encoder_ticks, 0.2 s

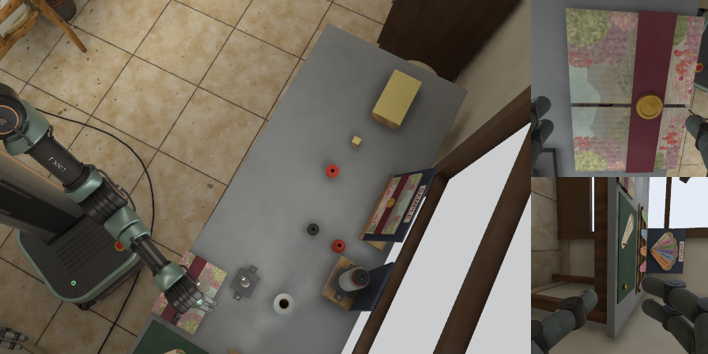R joints -43 7 120 76 -26 -80, 364 -151 866, 81 47 -35, 30 18 94, 40, tips 0 -29 146, 12 28 147, -12 28 147. L joints 33 5 63 5 -99 18, 571 271 818, -7 -2 -100, -94 -35 7, 123, tips 0 70 146, 12 -70 147, -12 -70 147. Torso joints 754. Base. Camera 740 392 2189, -21 19 -96, 65 76 1
1555,2125,3412,2917,1752,1142,40,0,-29,146,12,28,147,-12,28,147,2423,2100,2760,2105,918,2257,123,0,70,146,12,-70,147,-12,-70,147,754,0,0,2048

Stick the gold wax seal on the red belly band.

1555,2125,3411,2919,1752,1140,40,0,-29,146,12,28,147,-12,29,147,2427,2099,2719,2105,954,2253,121,0,69,145,12,-69,147,-12,-71,147,754,0,0,2048
